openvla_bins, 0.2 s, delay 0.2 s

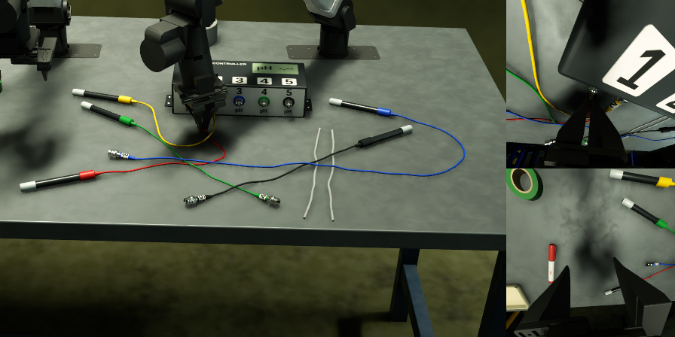R -396 -163 1448, -5 82 57, 100 0 9, 75. L -92 -79 1524, 16 91 39, 94 -26 23, 7. Camera 1629, 4 -84 -54

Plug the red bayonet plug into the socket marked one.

128 128 128 128 128 128 255 128 126 127 129 133 132 9
